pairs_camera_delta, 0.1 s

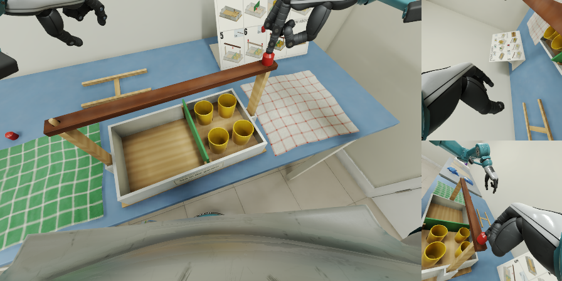R 127 -190 338, -35 44 83, -91 -38 -18, 0, tips 21 44 81, 17 49 125, 6 43 74. L -238 -216 323, -18 -7 98, -69 72 -8, 29, tips 15 -16 124, 15 -77 126, 7 -44 74. Base. Camera 493, 0 -47 -88

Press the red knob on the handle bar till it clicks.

R: position x=-1 y=+4 z=+9 rotation rx=-0.4 ry=+0.4 rz=-0.3 thumb thumb_x=+0 thumb_y=+0 thumb_z=+0 index index_x=+0 index_y=-2 index_z=-1 middle middle_x=+0 middle_y=+0 middle_z=+0 | L: position x=+0 y=-1 z=+1 thumb thumb_x=+0 thumb_y=+0 thumb_z=+0 index index_x=+0 index_y=+0 index_z=+0 middle middle_x=+0 middle_y=+0 middle_z=+0 | base forward=+0 left=+0 turn_left=+0.0
